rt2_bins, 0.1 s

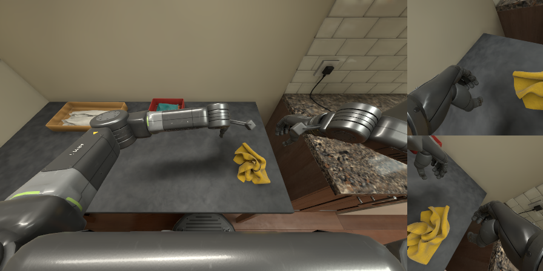R 374 -303 172, 0 0 -100, 99 14 0, 32, tips 15 24 124, 21 70 126, 4 70 126, -13 71 122, -27 73 109. L 458 -90 108, 1 0 -100, -96 29 -1, 32, tips 15 -24 124, 21 -70 126, 4 -70 125, -12 -70 121, -28 -72 110. Base. Head 0 53. Camera 67 -3 593, 60 0 -80, 0 -100 0

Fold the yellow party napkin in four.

0 128 128 128 128 128 128 171 128 128 128 128 128 128 128 128 128 128 128 128 128 128 128 123 121 126 128 129 125 170 128 128 128 128 128 128 128 128 128 128 128 128 128 128 128 128 128 128 128 128
